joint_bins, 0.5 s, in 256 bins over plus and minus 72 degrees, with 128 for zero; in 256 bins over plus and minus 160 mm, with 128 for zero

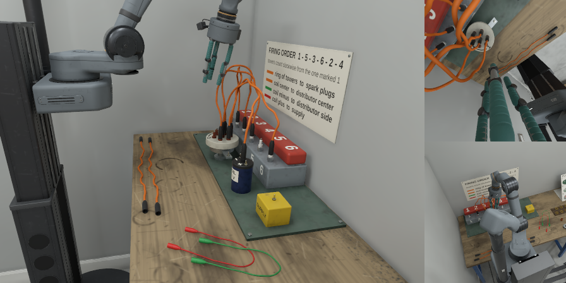R joints 24 -28 19 102 -10 80 -18, 502 17 338, -15 19 -97, -13 -98 -17, 43. Torso joints 937. Base. Camera 174 -991 515, 29 88 -37, 95 -31 3

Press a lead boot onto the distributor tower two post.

152 91 154 135 181 127 132 86 127 128 128 128
